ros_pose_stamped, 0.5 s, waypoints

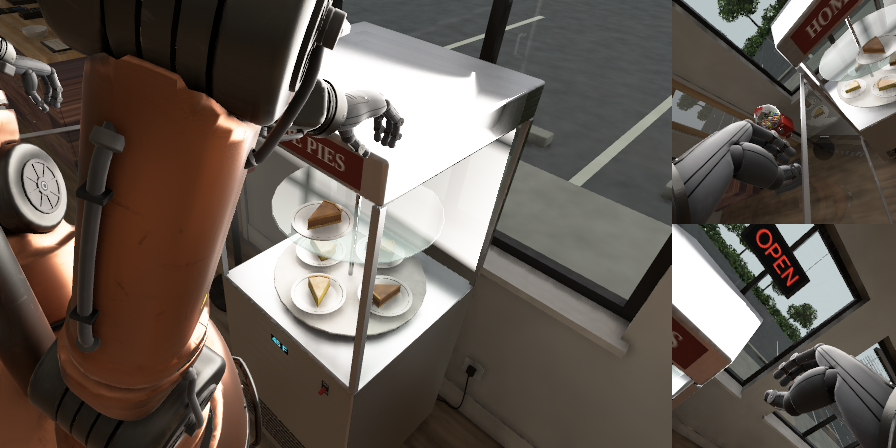R 434 -70 763, 46 -6 -89, 88 -10 46, 16, tips 13 25 105, 18 53 105, 4 54 105, -11 54 102. L 215 609 637, 3 1 -100, -94 -34 -4, 10, tips 13 -28 104, 18 -51 105, 4 -51 105, -11 -51 102. Camera -24 -434 1077, 58 53 -62, 71 -70 6
right_pose: {position: {x: 0.4344, y: -0.0700, z: 0.7630}, orientation: {x: 0.724, y: 0.648, z: 0.155, w: 0.180}}
right_gripper: {position: 0.0161}
right_thumb: {thumb_x: 0.0130, thumb_y: 0.0248, thumb_z: 0.1047}
right_index: {index_x: 0.0177, index_y: 0.0533, index_z: 0.1051}
right_middle: {middle_x: 0.0035, middle_y: 0.0537, middle_z: 0.1054}
right_ring: {ring_x: -0.0109, ring_y: 0.0543, ring_z: 0.1019}
left_pose: {position: {x: 0.2149, y: 0.6094, z: 0.6366}, orientation: {x: -0.818, y: 0.575, z: -0.012, w: 0.013}}
left_gripper: {position: 0.0099}
left_thumb: {thumb_x: 0.0127, thumb_y: -0.0283, thumb_z: 0.1042}
left_index: {index_x: 0.0179, index_y: -0.0509, index_z: 0.1055}
left_middle: {middle_x: 0.0037, middle_y: -0.0507, middle_z: 0.1054}
left_ring: {ring_x: -0.0105, ring_y: -0.0513, ring_z: 0.1023}

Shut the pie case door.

right_pose: {position: {x: 0.4354, y: -0.0687, z: 0.7628}, orientation: {x: 0.724, y: 0.648, z: 0.154, w: 0.180}}
right_gripper: {position: 0.0164}
right_middle: {middle_x: 0.0036, middle_y: 0.0538, middle_z: 0.1055}
left_pose: {position: {x: 0.2272, y: 0.6817, z: 0.5794}, orientation: {x: -0.728, y: 0.685, z: 0.020, w: -0.020}}
left_gripper: {position: 0.0096}
left_thumb: {thumb_x: 0.0129, thumb_y: -0.0278, thumb_z: 0.1042}
left_index: {index_x: 0.0178, index_y: -0.0501, index_z: 0.1049}
left_middle: {middle_x: 0.0037, middle_y: -0.0511, middle_z: 0.1047}
left_ring: {ring_x: -0.0105, ring_y: -0.0512, ring_z: 0.1023}
